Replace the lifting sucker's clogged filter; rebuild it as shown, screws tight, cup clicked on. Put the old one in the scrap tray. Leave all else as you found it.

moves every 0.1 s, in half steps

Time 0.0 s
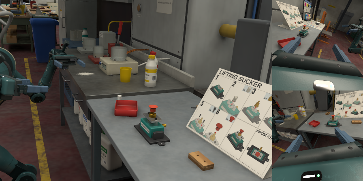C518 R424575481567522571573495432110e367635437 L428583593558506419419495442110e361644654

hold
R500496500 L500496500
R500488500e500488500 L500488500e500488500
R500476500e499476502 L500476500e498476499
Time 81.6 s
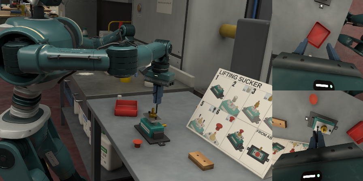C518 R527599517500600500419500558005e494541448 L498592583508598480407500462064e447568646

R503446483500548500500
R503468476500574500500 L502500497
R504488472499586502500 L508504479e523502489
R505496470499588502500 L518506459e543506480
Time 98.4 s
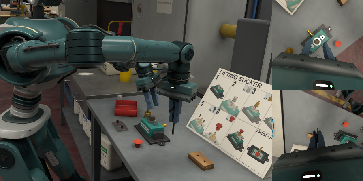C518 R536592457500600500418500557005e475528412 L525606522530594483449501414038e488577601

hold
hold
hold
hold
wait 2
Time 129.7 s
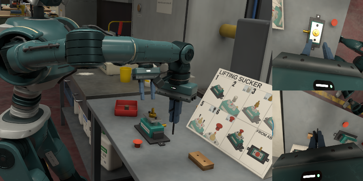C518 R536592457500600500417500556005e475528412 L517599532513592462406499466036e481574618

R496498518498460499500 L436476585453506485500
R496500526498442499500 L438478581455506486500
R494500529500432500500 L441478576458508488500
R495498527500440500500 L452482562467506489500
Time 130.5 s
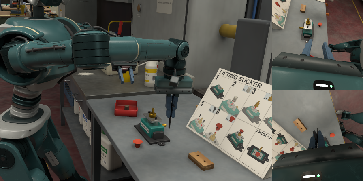C518 R534591467500600500402500482005e479530415 L495591560521556420403499474036e428545653

R496498521500450500500 L471486543476504492500e450426497
R497500524500448500500 L472484546476504492500e451456495
R495500527500440500500 L470484540476504492500
R493498534499424497500 L473488535479502492500
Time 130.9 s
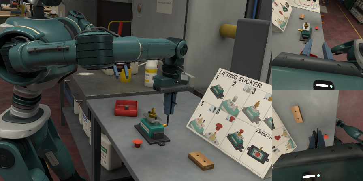C518 R533591472499600500417499444005e481530418 L489588570521541411403499476036e418533652

R493498538499412497500 L484492523487502494500
R493498538500410500500e512496522 L494496510494502499500
R495498539500410500500
R495498539501410498500
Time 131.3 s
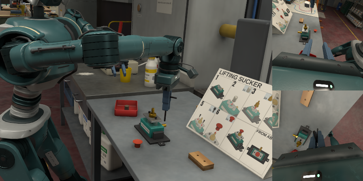C518 R531591481500600499470499404005e483530422 L487587573521534409403500477036e415531651

R492498540501410498500
R490498539500410500500
R492498540500410500500
R493498538501410498500
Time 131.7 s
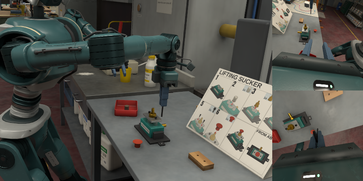C518 R529590489500600500538500407005e486532427 L487587573521535409403500477036e415531651

R493498538501410498500
R492498540500410500500
R492498540500410500500
R492498540501410498500e511498528
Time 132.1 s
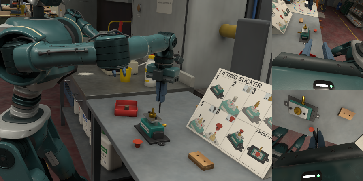C518 R528590498500600500588500453005e489533433 L487587573521535409403500477036e415531651

R493498538501410498500
R493498538501410498500
R493500538500410500500
R495498539500410500500
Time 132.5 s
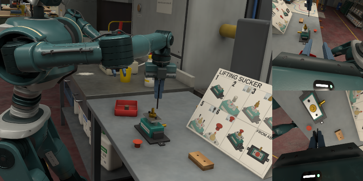C518 R526589507500600500598500519005e491534439 L487587573521535409403500477036e415531651

R492498540501410498500
R492498540501410498500
R492498540501410498500
R493498538500410500500
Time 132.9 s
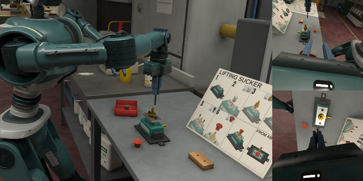C518 R524589515500600500564500577005e493535446 L487587573521535409403500477036e415531651

R493498538500410500500
R492498540501410498500
R493498538501410498500
R493500538501410498500
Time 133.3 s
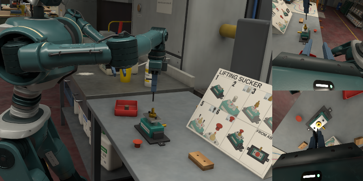C518 R523589524500600500500500600005e495537453 L487587573521535409403500477036e415531651

R493506538501414498500
R492516535500418500500
R496528526500442500500
R498540511500472500500
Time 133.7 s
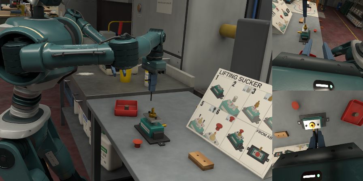C518 R521592531500600500446500584005e495539460 L487587573521535409403500477036e415531651

R499534502
hold
R500502500
hold
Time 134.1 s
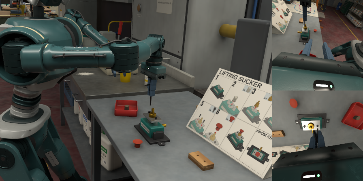C518 R521596531500600500444500583005e496542460 L487587573521535409403500477036e415531651

hold
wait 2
R500510500501482498500
R499522497501466498500
R498526496501460498500
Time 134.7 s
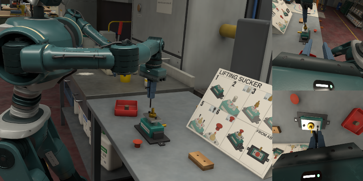C518 R521599531500600500431500572005e496543459 L487587573521535409403500477036e415531651

R498524499498462499500
R498520499498476499500
R500514500
R500510500
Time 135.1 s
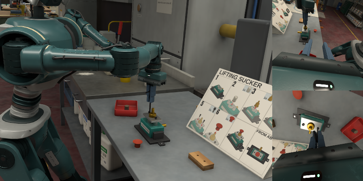C518 R521603531501600500421501561005e496545459 L487587573521535409403500477036e415531651

R500510500
R500510500500504500500 L500500500
R500510500502510501500
R500510500501518503500
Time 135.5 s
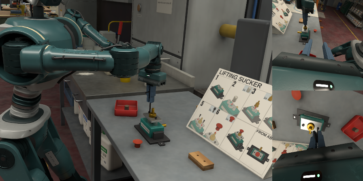C518 R521603531501600500424500565005e496545459 L487587573521535409403500477036e415531651

R500510500499530502500
R499512502499562502500e498496499
R499512502500596500500
R499512502500612500500
